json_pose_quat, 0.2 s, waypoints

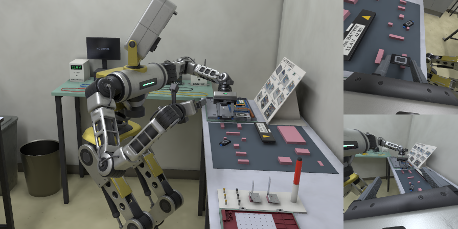R 367 -81 1008, -22 97 -8, 90 23 36, 110. L 327 317 855, 41 -65 -64, -85 -52 -1, 53. Base. Camera 1055 -1197 1415, -54 78 -32, 82 57 2
{"right": {"position": [0.367, -0.081, 1.008], "rotation": [0.442, -0.346, -0.649, -0.513], "gripper": 0.110}, "left": {"position": [0.327, 0.317, 0.855], "rotation": [0.203, 0.789, -0.445, 0.373], "gripper": 0.053}, "base": [0.000, 0.000, 0.000]}

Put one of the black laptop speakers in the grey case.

{"left": {"position": [0.295, 0.352, 0.856], "rotation": [0.207, 0.788, -0.443, 0.374], "gripper": 0.049}}
